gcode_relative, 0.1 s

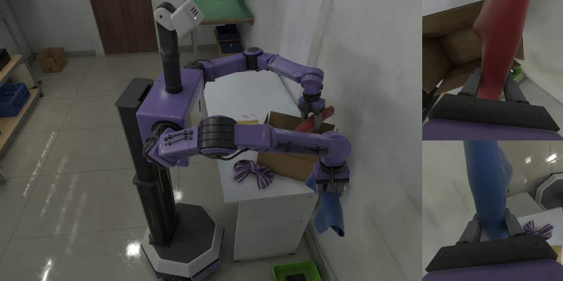R 625 -240 358, 21 2 -98, -97 -8 -21, 50. L 603 142 337, 20 -7 -98, 77 -60 20, 50. Base. Camera 350 -851 1102, -14 72 -68, 98 18 -1

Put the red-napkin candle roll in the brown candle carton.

T1 G91 G1 X0.0 Y0.0 Z0.0 A0.0 B0.0 C0.0 S39.7
T2 G91 G1 X-3.1 Y3.4 Z-0.2 A0.6 B0.4 C-3.8 S39.7
